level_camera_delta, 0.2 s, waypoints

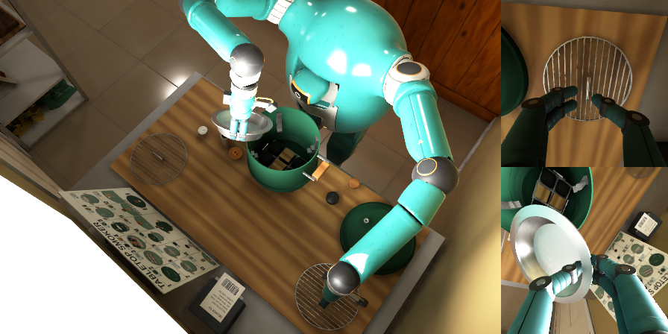R -86 883 515, -16 97 -19, -12 -21 -97, 0, tips 0 -7 145, 12 6 146, -12 6 146. L 155 1149 151, 0 100 0, -63 0 -78, 20, tips 0 19 146, 12 -18 147, -12 -18 147. Base. Camera 2087, -6 90 42, 100 6 0

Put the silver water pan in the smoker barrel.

R531501502496526494500t500531478i500473484m500473484 L500501500t500500500i500500500m500500500 B500500500
